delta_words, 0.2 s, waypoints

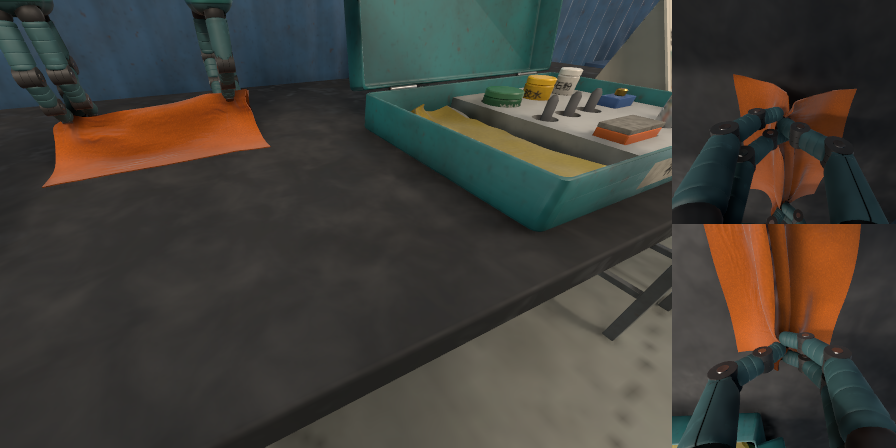R -153 91 430, -1 100 1, -42 -1 91, 0, tips 0 -7 141, 12 3 144, -12 4 145. L -305 91 345, 1 100 0, -44 0 90, 0, tips 0 2 141, 12 -9 145, -12 5 144. Base. Head -26 37. Camera 151, 0 61 80, 100 0 0

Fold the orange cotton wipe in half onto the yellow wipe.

R right 1 up 10 near 1 tipaway 0t500520488i500484491m500480489 L up 10 away 1 cw 1t500482488i500519491m500517490 B500500500
